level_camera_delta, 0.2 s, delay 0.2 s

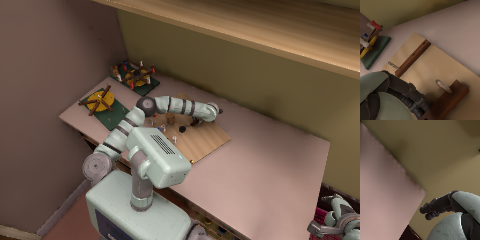R 360 587 126, -1 100 0, 53 0 84, 81, tips 13 -10 103, 18 89 104, 3 90 105. L 70 898 691, 0 100 0, 58 0 -82, 13, tips 13 -25 105, 20 -50 105, 6 -50 105. Base. Camera 919, -2 79 61, 100 3 0

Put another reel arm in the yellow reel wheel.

R500500500 L499480500500500500488t501487496i499506498m499507497 B500500500
